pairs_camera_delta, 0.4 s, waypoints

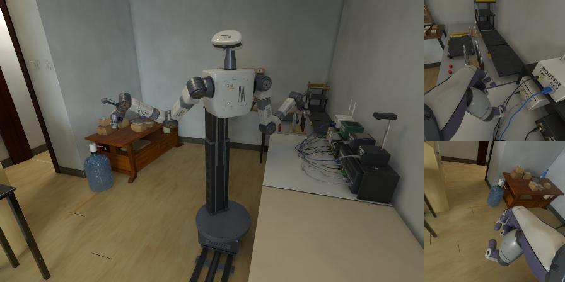R -618 -82 1322, -27 94 20, -54 -32 78, 11, tips 17 28 106, 17 66 108, 7 43 74, -10 40 66, -21 39 59. L 782 -224 1706, 59 79 14, -29 38 -88, 29, tips 15 -16 124, 15 -77 125, 7 -43 74, -10 -40 66, -21 -39 59. Base. Camera 719, -1 -92 -39

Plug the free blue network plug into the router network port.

done
